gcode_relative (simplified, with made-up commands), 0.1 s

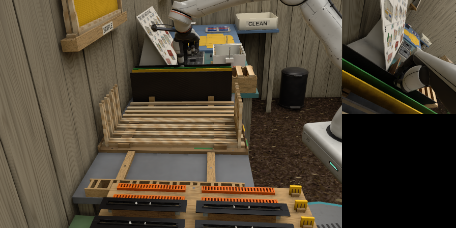R 564 -528 137, -2 -8 -100, -20 -98 8, 0, tips 22 57 176, 34 76 178, 9 77 178, -14 57 91, -30 56 82. Base. Camera 703 847 537, -5 -91 -42, -100 8 -5

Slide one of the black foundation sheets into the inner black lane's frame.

M100 (index) -0.2 -1.7 0.0
M100 (middle) -0.1 -1.8 -0.1
M100 (ring) 0.0 -0.1 -1.8
M100 (little) 0.4 0.4 -2.8
